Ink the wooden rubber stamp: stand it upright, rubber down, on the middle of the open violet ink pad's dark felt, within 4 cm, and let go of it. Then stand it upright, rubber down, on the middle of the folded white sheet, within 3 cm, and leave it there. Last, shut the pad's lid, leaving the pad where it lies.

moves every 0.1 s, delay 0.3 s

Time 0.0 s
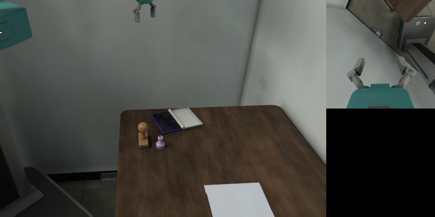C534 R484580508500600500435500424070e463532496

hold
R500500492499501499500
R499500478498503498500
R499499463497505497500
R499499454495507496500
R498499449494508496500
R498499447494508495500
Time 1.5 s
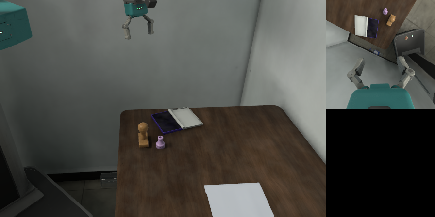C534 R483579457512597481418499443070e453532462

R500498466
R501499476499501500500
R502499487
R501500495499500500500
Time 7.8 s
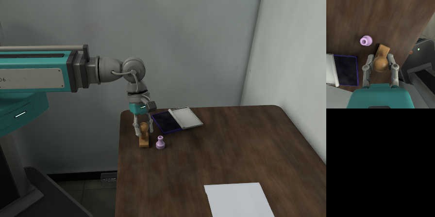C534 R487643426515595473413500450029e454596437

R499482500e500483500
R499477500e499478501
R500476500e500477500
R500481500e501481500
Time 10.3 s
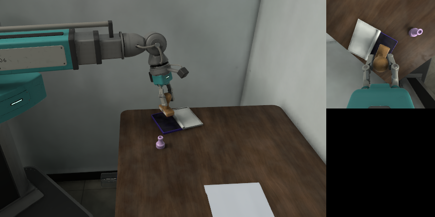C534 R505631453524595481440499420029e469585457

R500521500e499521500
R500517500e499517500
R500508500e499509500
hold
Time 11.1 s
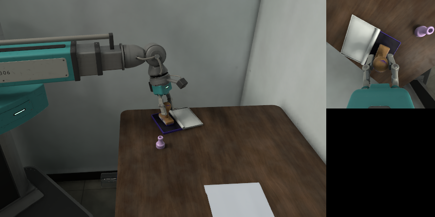C534 R505640453524595481439499420029e469594457

hold
R500499500
hold
hold
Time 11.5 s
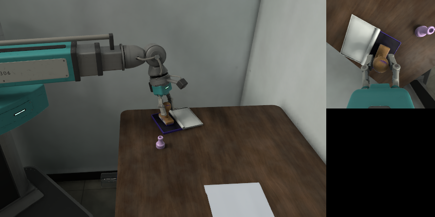C534 R505641453524595481439499420033e469594457

hold
hold
hold
hold
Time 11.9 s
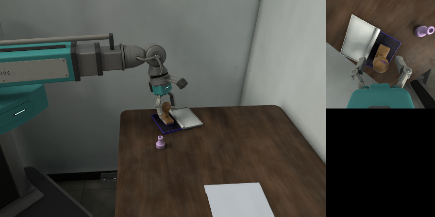C534 R505641453524595481439499420067e469594457

R500499500500500500460
R500499500500500500460
R500500500500500500460
R500500500500500500460
R500500500500500500465
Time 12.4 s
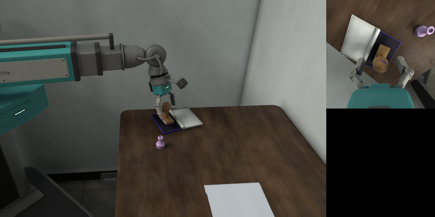C534 R505641453524595481439499420067e469594457

hold
hold
hold
hold
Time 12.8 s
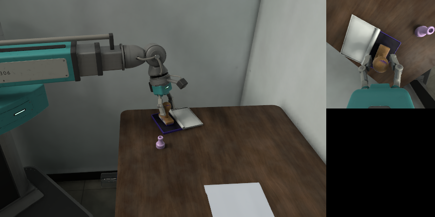C534 R505641453524595481439499420037e469594457

hold
hold
R500500500500500500490
hold
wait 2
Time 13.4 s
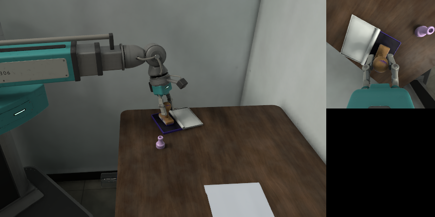C534 R505641453524595481439499420029e469594457

hold
R500498500
R500492500e500492500
R500483500e500484500
R500478500e500479500
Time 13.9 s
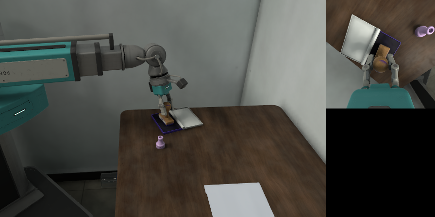C534 R505641453524595481439499420029e469594457

R500480500e500480500
R500487500e500487499
hold
R500499500
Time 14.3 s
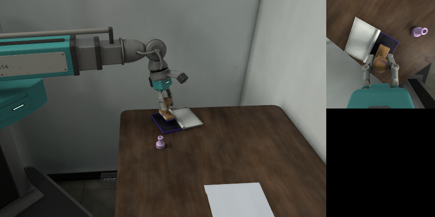C534 R505635453524595481439499420029e469588457

hold
hold
R507499488500502500500
R514499474500503500500
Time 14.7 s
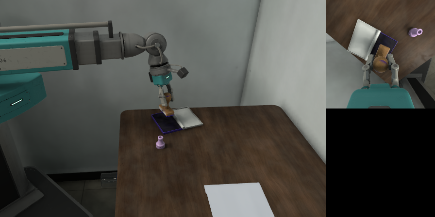C534 R505632453524595481440499420029e469585457

R520500461501505500500
R523500455500506500500
R525500452499506500500
R525500452499506499500
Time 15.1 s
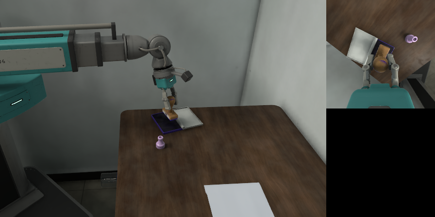C534 R509631445523595481437500422029e472585453

R525500452499506499500
R525499452500506500500
R525499452500506500500
R525499452499506500500
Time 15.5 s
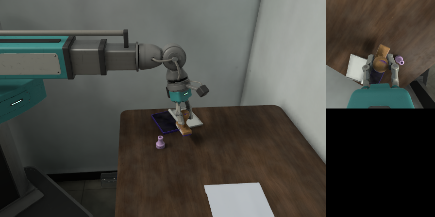C534 R520632425522595479430500428029e482585437

R525500453499506500500
R525500452500507499500
R525500452500507499500
R525500452499506500500
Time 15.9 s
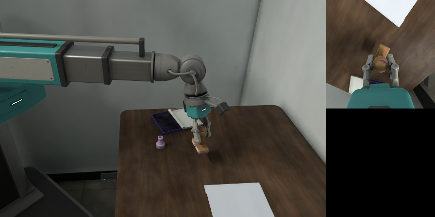C534 R529631406520595477425500434029e494585420

R525500452499506500500
R525499453500506500500
R523500457500505500500
R519500463499505500500
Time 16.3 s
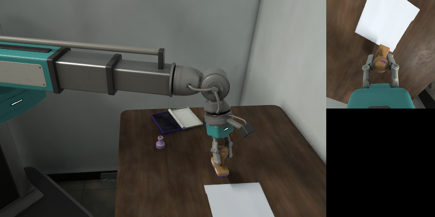C534 R541632383518595475418500442029e506585403

R514499472499504500500
R509499482
R504499492500501499500
hold
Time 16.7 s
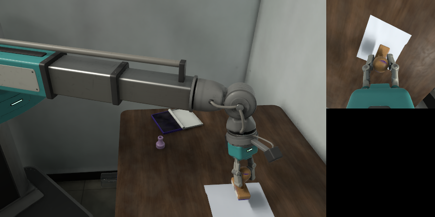C534 R549632367516595474414500449029e518585387

R500500500
hold
R500501500
R499505500e500506501
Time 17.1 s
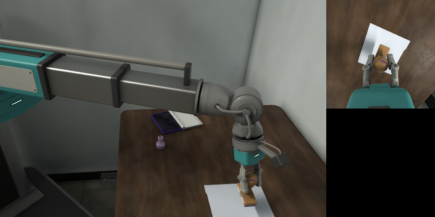C534 R552631362516595473413501450029e520585382

R500513500e500513501
R500520500e501519500
R500524500e501522500
R500521500e501522500
R500515500e501515500
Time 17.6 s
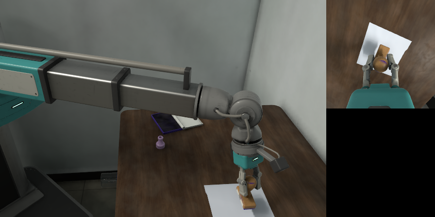C534 R552634362516595473413500450029e520588382

hold
hold
hold
hold
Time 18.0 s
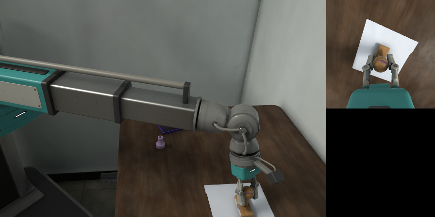C534 R552643362516595473413500450029e520596382

R500500500500500500539
hold
hold
hold
hold
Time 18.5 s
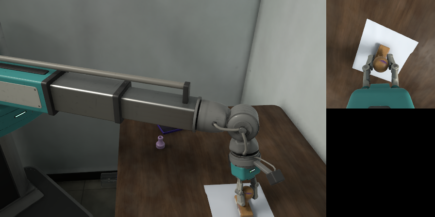C534 R552643362516595473413500450029e520596382

hold
hold
hold
hold
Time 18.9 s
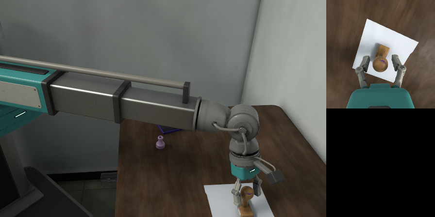C534 R552643362516595473413500450050e520596382

hold
R495500514
R491500528
R487500540500497501500
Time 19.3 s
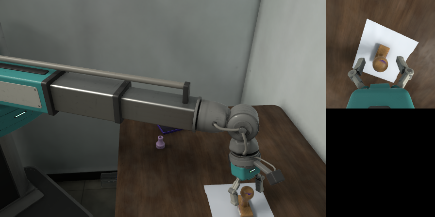C534 R552643362516595473413500450068e520596382

R487500544500493501500
R488500544500488501500
R490501541501483502500
R491501539501481503500
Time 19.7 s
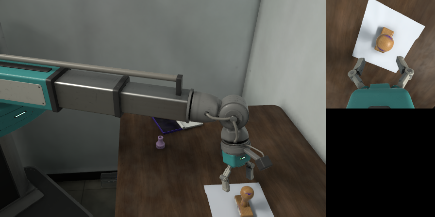C534 R548643374516595474415500448068e517596391

R491501538501481503500
R492501539501482502500
R493501539501482502500
R493501539501481502500
